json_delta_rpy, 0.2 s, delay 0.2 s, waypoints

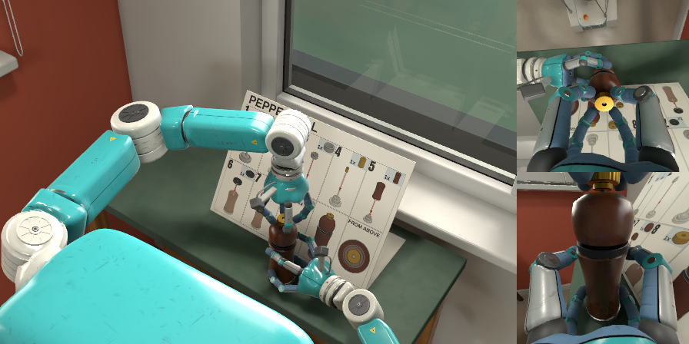R 448 51 72, 23 97 -7, 68 -21 -71, 75, tips 0 -47 123, 44 0 123, 0 41 123, -43 0 123. L 451 52 179, 0 0 -100, -61 79 0, 32, tips 0 23 122, 23 0 122, 0 -22 121, -22 0 121. Camera -353 -406 1121, 63 41 -66, 54 -84 0

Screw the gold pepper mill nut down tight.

{"right": {"position": {"x": -0.6, "y": 0.1, "z": 0.7}, "rotation": {"roll": -0.5, "pitch": 0.4, "yaw": -0.3}, "grip": 0.48, "thumb": {"thumb_x": 0.0, "thumb_y": 9.3, "thumb_z": -0.7}, "index": {"index_x": -18.9, "index_y": 2.0, "index_z": -3.0}, "middle": {"middle_x": 0.0, "middle_y": -17.1, "middle_z": -3.5}, "ring": {"ring_x": 17.5, "ring_y": 2.0, "ring_z": -3.0}}, "left": {"position": {"x": -1.7, "y": 1.2, "z": 2.6}, "rotation": {"roll": 0.1, "pitch": -0.4, "yaw": 53.5}, "grip": 0.29, "thumb": {"thumb_x": 0.0, "thumb_y": 1.2, "thumb_z": 0.8}, "index": {"index_x": 1.8, "index_y": 0.0, "index_z": 0.8}, "middle": {"middle_x": 0.0, "middle_y": -3.5, "middle_z": 1.8}, "ring": {"ring_x": -3.0, "ring_y": 0.0, "ring_z": 2.0}}}
